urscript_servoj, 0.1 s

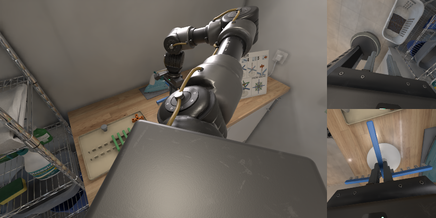R joints 62 110 -83 104 -69 5 -144, 196 -688 1097, 0 0 -100, 75 -66 0, 11. L joints 88 26 -114 128 -71 -16 69, 372 189 1025, 0 0 -100, 87 -50 0, 32. Torso joints 928. Head -74 46. Camera 72 -78 1626, 19 -67 -72, -96 -28 0
servoj([1.0839, 1.9176, -1.4514, 1.8083, -1.1992, 0.0797, -2.5054]) # right
rq_move(229) # right
servoj([1.5342, 0.4614, -1.9883, 2.2340, -1.2414, -0.2860, 1.2099]) # left
rq_move(181) # left
set_torso([0.928])
set_head([-1.2912, 0.8006])

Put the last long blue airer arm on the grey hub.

servoj([1.0921, 1.9188, -1.4606, 1.8096, -1.1978, 0.0759, -2.5059]) # right
rq_move(255) # right
set_head([-1.2899, 0.8007])
